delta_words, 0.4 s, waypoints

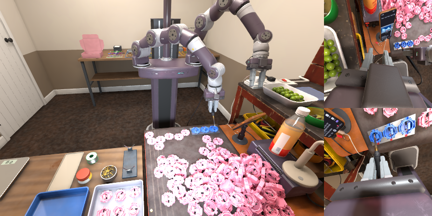R 285 445 678, 13 99 4, -99 13 0, 17. L 470 291 670, -10 87 -49, -98 -1 19, 30. Base. Camera 1303, 0 54 84, 100 0 0

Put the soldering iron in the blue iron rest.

R left 5 up 17 near 2 tipnear 1 tipleft 1 close 16 L right 3 down 14 near 9 ccw 3 B500500500
